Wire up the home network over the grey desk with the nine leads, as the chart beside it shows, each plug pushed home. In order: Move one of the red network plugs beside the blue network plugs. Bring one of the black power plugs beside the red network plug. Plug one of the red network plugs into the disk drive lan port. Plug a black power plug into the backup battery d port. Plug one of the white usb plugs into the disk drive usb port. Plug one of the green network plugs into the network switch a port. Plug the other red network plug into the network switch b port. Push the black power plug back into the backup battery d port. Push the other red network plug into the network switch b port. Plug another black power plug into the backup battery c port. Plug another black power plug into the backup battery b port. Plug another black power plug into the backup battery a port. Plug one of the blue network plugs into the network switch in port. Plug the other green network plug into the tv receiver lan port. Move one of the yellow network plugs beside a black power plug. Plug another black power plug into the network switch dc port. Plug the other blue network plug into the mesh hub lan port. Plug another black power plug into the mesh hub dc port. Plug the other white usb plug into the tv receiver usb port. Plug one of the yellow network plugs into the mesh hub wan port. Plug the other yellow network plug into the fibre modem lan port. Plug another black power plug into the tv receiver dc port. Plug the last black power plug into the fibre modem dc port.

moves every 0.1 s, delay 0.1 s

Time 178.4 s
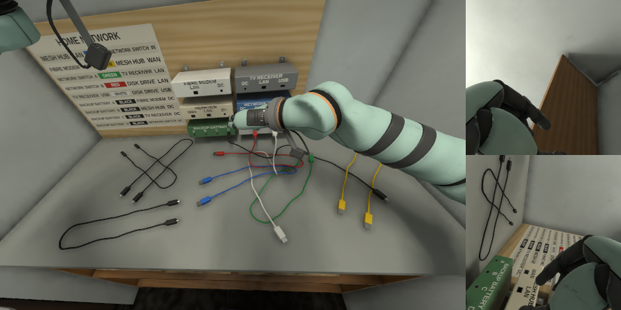C545 R499559339480557580403481489016t513520604i513559605m505536562e590555271 L480479324539479590421542544016t513481604i513441605m505464562e381525274 E517527

R502499499
R514503504499504499500
R546514515497513495500e514514490
R584527524493524491500e522528481
R606535521490530489500e525533475
R600533511491528490500e522528476
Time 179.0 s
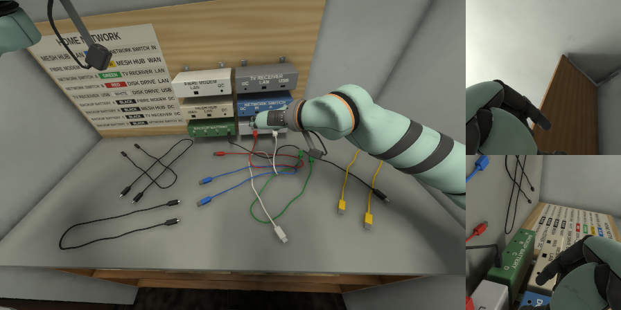C544 R520566346500562578401488509016t513520604i513559605m505536562e597561266 L481479324539479590421542544016t513481604i513441605m505464562e381525275 E517527

R566522502493520493500e513517484
R527508499
hold
R500499499500501499500
hold
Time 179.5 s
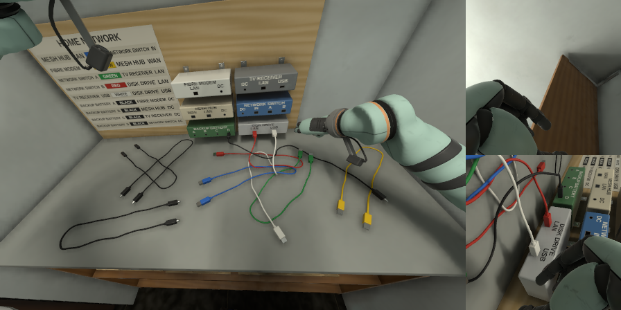C544 R550577349527568568407500538016t513520604i513559605m505536562e604569258 L480479324539479590421542544016t513481604i513441605m505464562e380525275 E517527

R501500499
R500507499
R500517499
R500526499
R500530499
